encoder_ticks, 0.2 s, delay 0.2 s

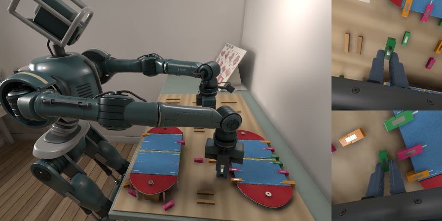R joints 92 14 -117 36 -67 77 120, 639 -211 18, 0 0 -100, 98 -19 0, 11. L joints 92 -11 -87 27 -92 93 -142, 600 -14 102, 0 0 -100, 1 -100 0, 11. Torso joints 330. Base. Camera 547 -679 494, -15 88 -45, 99 14 -7
3096,2209,720,2457,1284,2921,3412,11,3093,1928,1058,2356,1003,3105,435,11,330,0,0,2048

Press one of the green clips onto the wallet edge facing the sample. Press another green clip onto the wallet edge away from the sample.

3142,2234,711,2535,1289,2929,3362,0,3085,2029,1063,2671,1012,3113,648,0,329,0,0,2048
